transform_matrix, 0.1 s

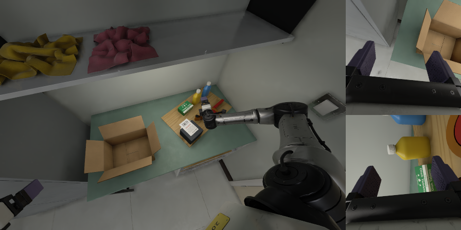R 453 -512 164, 70 -62 -36, -46 -1 -89, 94. L 483 338 387, 66 -14 -74, -21 -98 0, 94. Base. Camera 214 -43 802, 41 -33 -85, -62 -78 0
right matrix: -0.545 -0.458 0.702 0.453 -0.788 -0.007 -0.616 -0.512 0.287 -0.889 -0.357 0.164; gripper: 0.094
left matrix: 0.727 -0.206 0.655 0.483 -0.154 -0.979 -0.137 0.338 0.669 -0.002 -0.743 0.387; gripper: 0.094
base: 0.000 0.000 0.000

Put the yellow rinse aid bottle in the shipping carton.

right matrix: -0.350 -0.485 0.801 0.463 -0.801 -0.289 -0.525 -0.524 0.486 -0.826 -0.287 0.161
left matrix: 0.727 -0.206 0.655 0.483 -0.154 -0.979 -0.136 0.338 0.669 -0.002 -0.743 0.387
